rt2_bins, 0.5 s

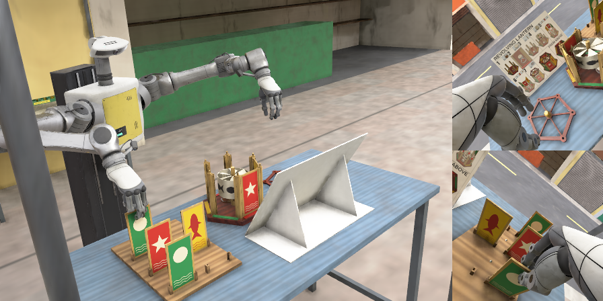R 602 -525 153, 0 0 -100, 92 -39 0, 0, tips 17 41 134, 26 57 135, 7 57 135, -11 43 69. L 725 178 252, 0 0 -100, -82 57 0, 40, tips 14 -23 134, 26 -78 135, 7 -79 135, -11 -43 71. Base. Camera 1340 -1319 728, -45 82 -36, 89 46 -7

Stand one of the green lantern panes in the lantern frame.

0 128 128 156 128 128 128 255 128 128 128 128 127 127 128 128 128 128 129 124 128 128 128 128 128 128 157 128 128 128 128 128 128 128 128 128 128 128 128 128 128 128
